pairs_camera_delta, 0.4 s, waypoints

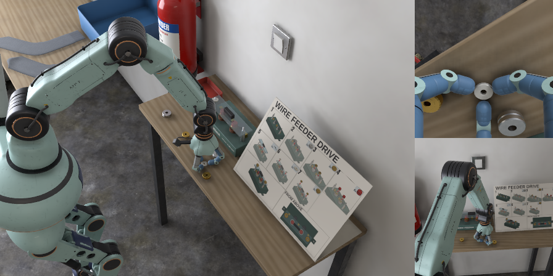R -12 91 1771, -1 68 73, 47 -64 60, 24, tips 0 -20 132, 17 9 132, -19 11 132. Base. Camera 1361, 1 -68 -73

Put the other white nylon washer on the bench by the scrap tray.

position x=+0 y=-3 z=-4 grip=+8 thumb thumb_x=+0 thumb_y=-4 thumb_z=+0 index index_x=+4 index_y=+3 index_z=+0 middle middle_x=-2 middle_y=+1 middle_z=+1
